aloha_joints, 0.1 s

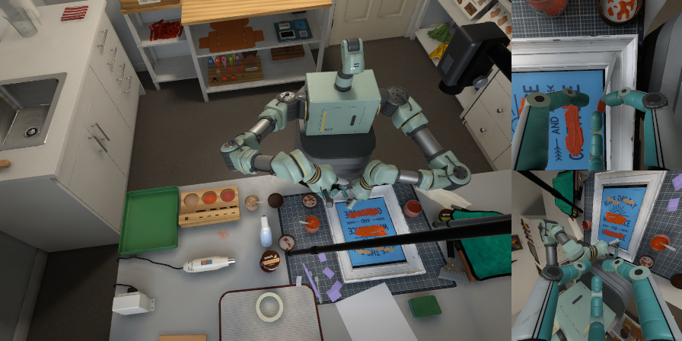R joints 105 36 -69 88 -85 108 -43, 460 -75 391, -15 63 -77, -34 -76 -56, 19, tips 0 -18 147, 15 9 146, -15 9 146. L joints 74 32 -85 133 -135 96 -75, 348 40 50, 2 -29 -96, -83 -54 14, 25, tips 0 21 133, 18 -10 132, -18 -10 133. Torso joints 264. Base. Camera 950 -287 1280, -53 -5 -84, 0 100 -7
[1.300, 0.563, -1.488, 2.317, -2.360, 1.669, -1.317, 0.18, 0.000, 0.021, 0.133, 0.018, -0.010, 0.132, -0.018, -0.010, 0.133, 1.832, 0.631, -1.197, 1.544, -1.482, 1.893, -0.743, 0.14, 0.000, -0.018, 0.147, 0.015, 0.009, 0.146, -0.015, 0.009, 0.146, 0.264, 0.000, 0.000, 0.000]

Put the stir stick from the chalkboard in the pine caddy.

[1.296, 0.562, -1.508, 2.288, -2.335, 1.635, -1.406, 0.16, 0.000, 0.022, 0.133, 0.018, -0.010, 0.132, -0.015, -0.007, 0.131, 1.832, 0.632, -1.197, 1.544, -1.482, 1.894, -0.744, 0.14, 0.000, -0.018, 0.147, 0.015, 0.009, 0.146, -0.015, 0.009, 0.146, 0.264, 0.000, 0.000, 0.000]
